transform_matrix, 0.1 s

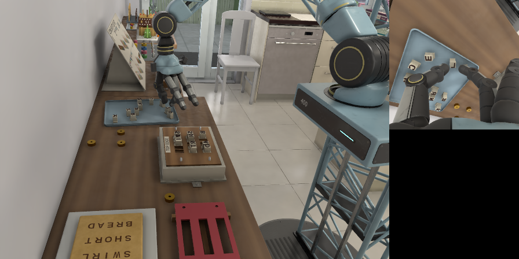R 545 -370 60, -6 10 -99, -48 87 11, 21, tips 0 -24 176, 30 123 159, 0 21 178, -30 125 157. Base. Camera 728 715 545, -23 -84 -48, -97 23 7
matrix: -0.875 -0.480 -0.064 0.545 -0.484 0.870 0.096 -0.370 0.010 0.115 -0.993 0.060; gripper: 0.021; thumb: 0.000 -0.024 0.176; index: 0.030 0.123 0.159; middle: 0.000 0.021 0.178; ring: -0.030 0.125 0.157
base: 0.000 0.000 0.000

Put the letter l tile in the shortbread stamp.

matrix: -0.879 -0.473 -0.059 0.546 -0.477 0.873 0.102 -0.369 0.003 0.118 -0.993 0.048; index: 0.030 0.125 0.157; middle: 0.000 0.020 0.177; ring: -0.030 0.125 0.156
